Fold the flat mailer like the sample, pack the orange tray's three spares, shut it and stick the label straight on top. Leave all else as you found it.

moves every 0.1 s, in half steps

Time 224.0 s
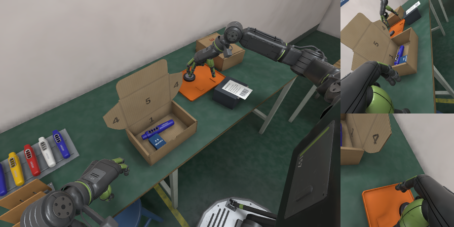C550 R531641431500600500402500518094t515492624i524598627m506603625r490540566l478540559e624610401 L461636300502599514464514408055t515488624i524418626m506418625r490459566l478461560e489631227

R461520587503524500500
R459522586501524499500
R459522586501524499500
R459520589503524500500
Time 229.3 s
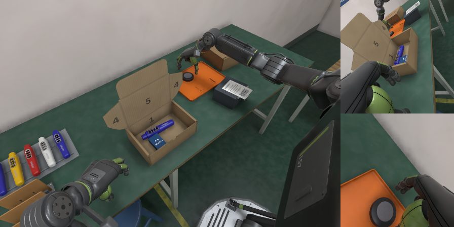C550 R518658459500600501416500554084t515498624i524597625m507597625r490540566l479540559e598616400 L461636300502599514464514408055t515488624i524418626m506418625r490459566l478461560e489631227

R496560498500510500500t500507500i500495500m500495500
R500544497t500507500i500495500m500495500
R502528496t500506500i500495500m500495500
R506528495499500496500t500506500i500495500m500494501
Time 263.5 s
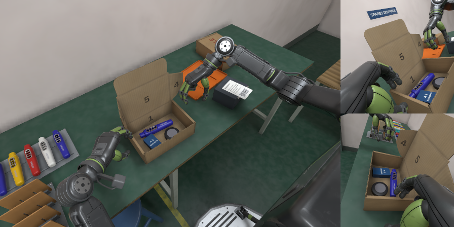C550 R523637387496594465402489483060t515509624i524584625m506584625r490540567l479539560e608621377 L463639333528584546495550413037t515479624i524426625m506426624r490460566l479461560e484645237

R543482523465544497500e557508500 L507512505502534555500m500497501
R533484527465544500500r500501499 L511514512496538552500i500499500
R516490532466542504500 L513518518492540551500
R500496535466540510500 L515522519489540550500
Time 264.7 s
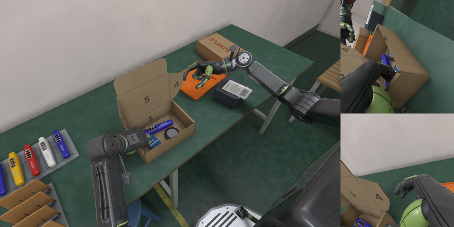C550 R520633408432542441432494574060t515509624i524584625m506584625r490540566l479539560e622634368 L466661344478592531417500444044t515483624i524424625m506424625r490459566l479461560e474637250

R465500483480526508500 L503520497477498481500
R454502453 L505516490458498468500
R457502453499504501500 L502516490459500473500
R478502476 L499518490477500486500r499501505
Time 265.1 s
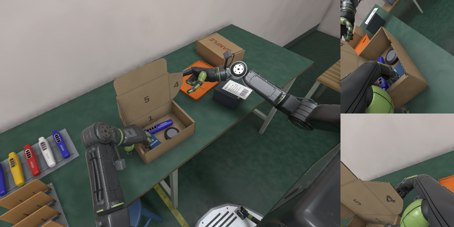C550 R511632402423534446442499581060t515509624i524584625m506584625r490540566l479539560e620639363 L468662343494599512417501444044t515483624i524424625m506424625r490459561l479461560e472632260

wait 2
Lr500501507
Ll500500499
Lr500501508
R494500500 Lr500500507
Lr500500508
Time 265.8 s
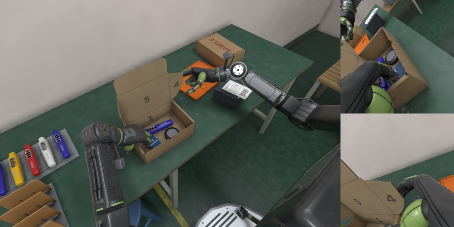C550 R511633401423534446442499582060t515509624i524584625m506584625r490540566l479539560e620639363 L468661343494599510417501444044t515483624i524424625m506424625r490461563l478461559e472631261

R497500500 Ll501500500
Lr500500509
L497522494
R502500493 Lr500499509
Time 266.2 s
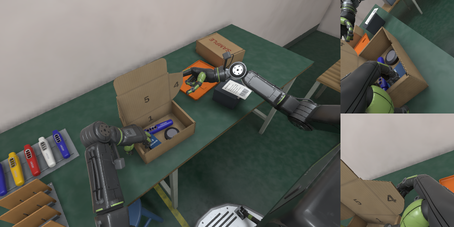C550 R511633401423534446442499581060t515509624i524584625m506584625r490540566l479539560e620639363 L468661343494599510417501444044t515483624i524424625m506424625r490461564l479461559e472631261

R514502471
R526502449 Lr500498509
R520502436 Lr500498509
R503502432m500499500 Lr500498509
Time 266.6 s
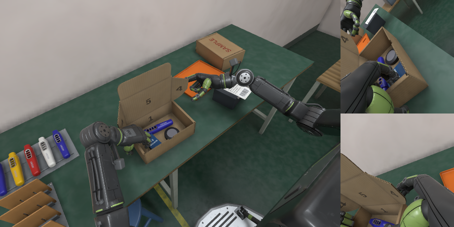C550 R515633390423534446443499582062t515509624i524587625m506586625r490540566l479539560e627642359 L467661342494599510418501443044t515483624i524424625m506424625r491461565l479461559e472632260

R480502434i500497500
R460504439m500498500
R441508453i500496500m500499500 Lr499498509
R432506473
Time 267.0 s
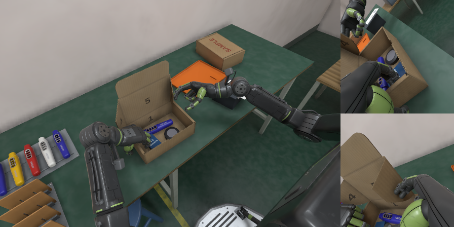C550 R509634380423534446443499582060t515509624i524585625m506584625r490540566l479539560e624645355 L467661342495599510418501443044t515483624i524424625m506424625r491460565l479461559e472631260

R432502494i500497501 Lr499498509
R440500509501498499500i500500501
R457500512i500501500m500501500
R478500509i500502500
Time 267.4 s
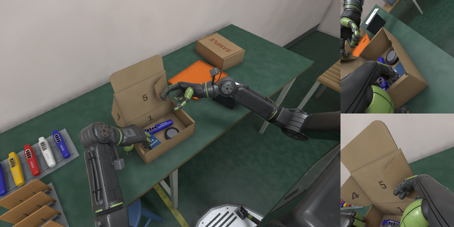C550 R497634381423534446442499581058t515509624i524582626m506582625r490540566l479539560e613645356 L467661342495599511418502443044t515483624i524424625m506424625r490460566l479461559e472631260

R508498500m501503501
R538496495m501504501
R572492493502500496500
R594482496505500490500m500503500
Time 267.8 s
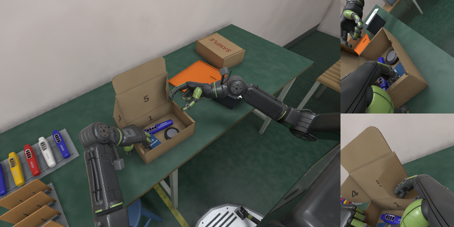C550 R507633379424536446442499581061t515509624i524584626m507586626r490540566l479539560e621645355 L467661342495599511418502443044t515483624i524424625m506424625r490460566l479461559e472631260

R593458499512500484500m500500499 L499526499499498501500
R578434502521500478500 L499526499503500506500r500499508
R547410501535500482500m500499500 L497528500507500507500
R516400499549502485500 L496528501509500510500
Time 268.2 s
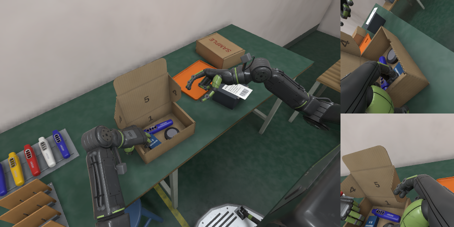C550 R522618379429556457442490581060t515509624i524584626m507585625r490540566l479539560e633637362 L467661343489598519418501443044t515483624i524424625m506424625r490460566l479461559e472633257

R489408497557506486500 L496528501511498512500
R470426497560508483500 L496528501512500510500r499499507
R459442494562510482500 L496528501511500509500
R455454492562512482500 L496526501509500510500
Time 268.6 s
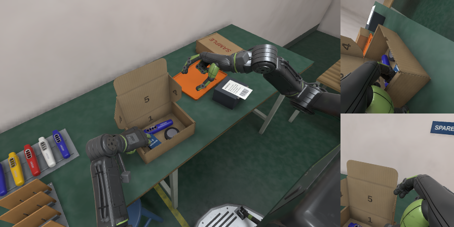C550 R517605379435575488444465575060t515509624i524584626m507585626r490540566l479539560e620628373 L466662344481593530417501444044t515483624i524424625m506424625r490461566l479461559e474636252

R454458494562512482500 L496526501504498507500
R454458494562512482500 L496526501500498503500e513512496
R454462494562512482500 L497524500497500500500r500499506
R458468495556510484500
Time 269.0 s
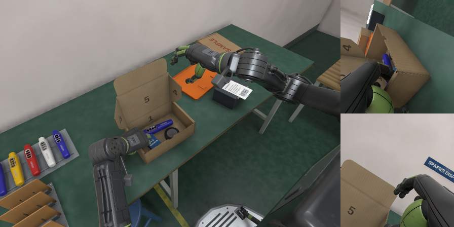C550 R507596379449578535444438555060t515509624i524584626m507585626r490540566l479539560e603619377 L466662345476590536418501443044t515483624i524424625m506424625r490461566l479461559e476638250

R473480497533506492500
Lr501499506
R500500503501500499500
hold
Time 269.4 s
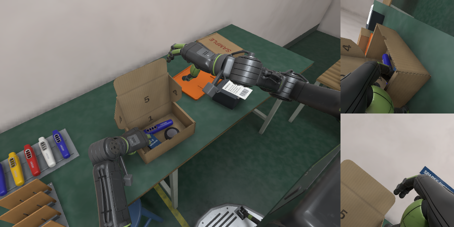C550 R505594379452576544443435550060t515509624i524584626m507585626r490540566l479539560e598616378 L466662345476590536417501444044t515483624i524424625m506424625r491460565l479461559e476638250

hold
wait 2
R498504504
hold
Lr499499506
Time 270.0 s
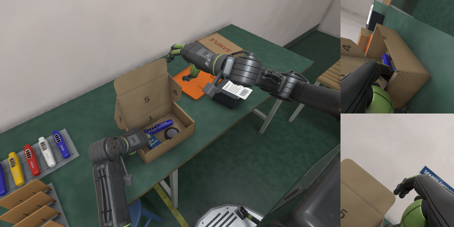C550 R505594379452576544443435550060t515509624i524584626m507585626r490540566l479539560e598617378 L466662345476590535417500444044t515483624i524424625m506424625r490460565l479461559e476638250

hold
hold
R447500516
R397504529e435482489 Lr500499507
R387516527 L496524498
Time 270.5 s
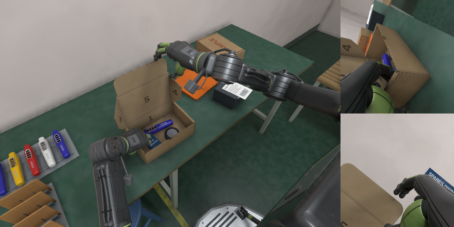C550 R492595383452576544443435550060t515509624i524584626m507585626r490540566l479539560e591615376 L466662345476590536417501444044t515483624i524424625m506424625r490460565l479461559e476638250

R406528518
R448538496
R487540474
R518530457
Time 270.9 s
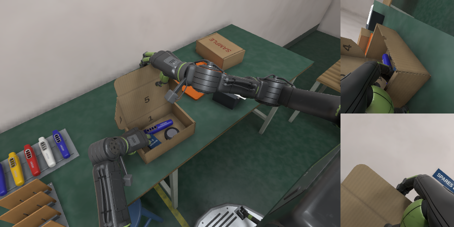C550 R483602380452576544443435551060t515509624i524584626m507585626r490540566l479539560e584617372 L466662345476590536417501444044t515483624i524424625m506424625r490460565l479461559e476638250

R535518446
R542514442e516522494
R542518442e513520494
R541524444e513524491
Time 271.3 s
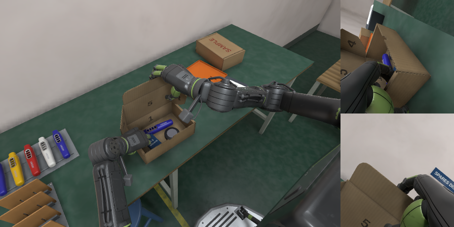C550 R492606367451576544443435550061t515509624i524585626m507585626r490540566l479539560e586622370 L466662345476590536417501444044t515483624i524424625m506424625r490460565l479461559e476638250

R538534449
R530546459
R521558470
R509570486i500494500m499498500
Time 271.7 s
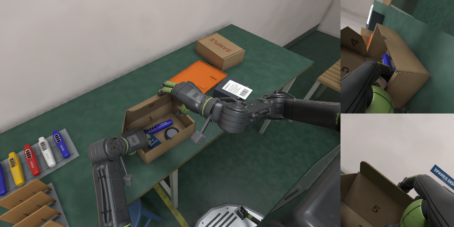C550 R498615358451575544444434550065t515509624i524590625m507588626r490540566l479539560e590629367 L466662345476590536417501444044t515483624i524424625m506424625r490460565l479461559e476638250

R495574507i500492500m499496500e533524492
R480570529i500492499m499495499e527512500
R471560543i500494500m500495500e517504504
R473546541i500499500m500494500
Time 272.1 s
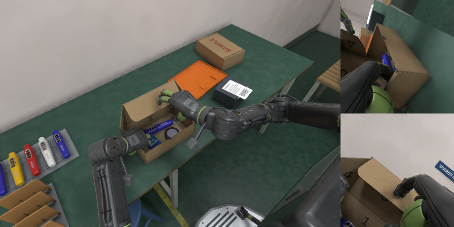C550 R495627363451575544444434550059t515509624i524581625m506586625r490540566l479539560e595632366 L466662345476590535418501443044t515483624i524424625m506424625r490460565l479461559e476638250

R480528532i500503501m500494501
R495514515
R514508501
R547508484
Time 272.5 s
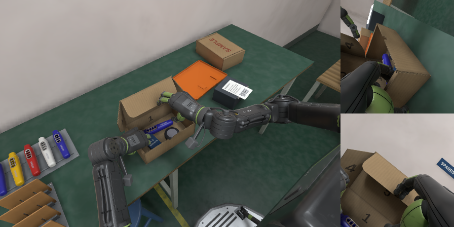C550 R495629365452576544443435550059t515509624i524584626m506581625r490540566l479539560e597633366 L466662345476590536417501444044t515483624i524424625m506424625r490460565l479461559e476638250

R569508472m500501500
R548506481m500502500
R516502494m500503500
Re500494506
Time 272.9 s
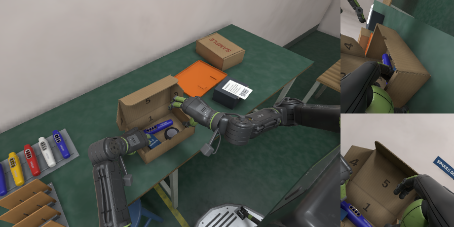C550 R505630360452576544443435551059t515509624i524584626m506583625r490540566l479539560e604636365 L466662345476590536418501443044t515483624i524424625m506424625r490460565l479461559e476638250

hold
Rm500501500
hold
R511498515492494497500t500493501i500508500m500508500 L502498493t500512500i500488500m500488500
